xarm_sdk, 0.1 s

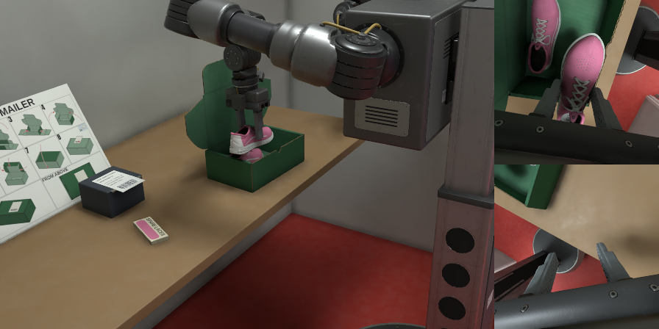R 392 -299 179, 4 34 -94, 60 -76 -25, 58. L 458 52 141, -8 1 -100, -99 7 8, 45. Base. Camera -397 1262 730, 53 -74 -42, -82 -57 -5
right.set_servo_cartesian([392.1, -299.3, 178.9, -165.3, -13.6, 34.7])
right.set_gripper_position(451)
left.set_servo_cartesian([458.3, 51.9, 141.0, 175.3, 0.1, -94.2])
left.set_gripper_position(348)
base.move(0.0, 0.0, 0.0)

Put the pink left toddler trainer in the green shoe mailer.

right.set_servo_cartesian([391.9, -299.3, 179.0, -165.3, -13.7, 34.6])
left.set_servo_cartesian([456.5, 4.7, 140.8, 175.6, 0.0, -94.2])
left.set_gripper_position(300)
base.move(0.1, 0.0, 0.0)
